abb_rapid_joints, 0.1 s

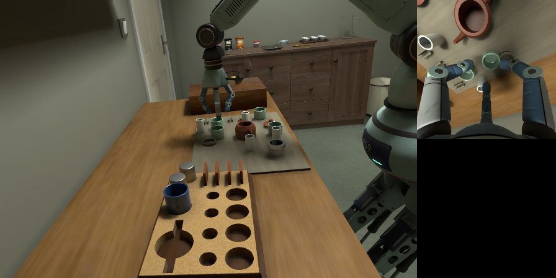R joints 18 34 88 3 50 -49, 511 -169 108, 0 0 -100, 87 49 0, 55, tips 0 -35 146, 31 18 146, -30 18 146. Torso joints 255. Base. Camera 520 782 437, 3 -91 -41, -99 1 -11
MoveAbsJ [17.8,33.6,87.8,3.5,50.4,-49.2], vmax, fine, tool0;
g_MoveTo 54.6;
Set_thumb [0.0,-35.5,146.4];
Set_index [30.6,17.7,146.2];
Set_middle [-30.3,17.6,146.5];
Set_torso [255.3];
Set_base [0.0,0.0,0.0];

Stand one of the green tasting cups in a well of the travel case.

MoveAbsJ [22.0,37.5,83.3,3.9,50.9,-58.0], vmax, fine, tool0;
g_MoveTo 61.6;
Set_thumb [0.0,-39.4,146.4];
Set_index [33.7,19.3,146.2];
Set_middle [-33.3,19.1,146.5];
Set_base [-0.1,0.0,0.0];
